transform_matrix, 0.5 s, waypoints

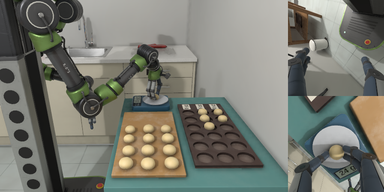R 500 47 909, 0 0 -100, -57 -82 0, 32, tips 0 -25 145, 12 25 147, -12 24 147. L 147 130 713, 16 -63 -76, -19 74 -65, 126, tips 0 75 145, 12 -74 147, -12 -74 147. Base. Camera 383 -1051 1351, 5 93 -38, 100 -6 -2
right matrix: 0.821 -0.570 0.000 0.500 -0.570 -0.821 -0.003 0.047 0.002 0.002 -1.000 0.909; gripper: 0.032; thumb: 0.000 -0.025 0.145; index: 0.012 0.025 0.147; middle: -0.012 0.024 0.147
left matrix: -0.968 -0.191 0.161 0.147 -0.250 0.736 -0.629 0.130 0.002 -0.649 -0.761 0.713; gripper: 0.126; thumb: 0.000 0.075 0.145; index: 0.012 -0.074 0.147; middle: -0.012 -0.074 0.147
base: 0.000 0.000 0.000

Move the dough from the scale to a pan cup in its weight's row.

right matrix: 0.826 -0.564 0.003 0.522 -0.564 -0.826 0.002 0.024 0.001 -0.003 -1.000 0.928; gripper: 0.014; thumb: 0.000 -0.016 0.142; index: 0.012 0.016 0.145; middle: -0.012 0.017 0.145
left matrix: -0.968 -0.197 0.157 0.148 -0.252 0.741 -0.622 0.129 0.006 -0.642 -0.767 0.713
